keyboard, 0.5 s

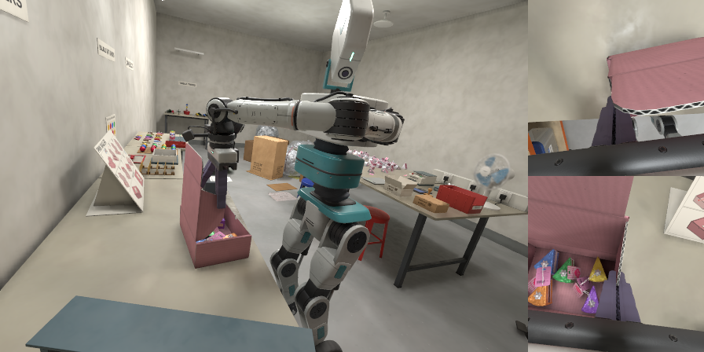R -198 322 860, -38 90 -22, -50 0 87, 2. L -87 292 636, 6 100 3, -42 0 91, 2. Base. Camera 1236, 4 29 96, 99 -13 0

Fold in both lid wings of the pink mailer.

R> d22 f24 w5 k8 e5 j14 x2 L> d26 f25 w19 k7 q6 j15 x2
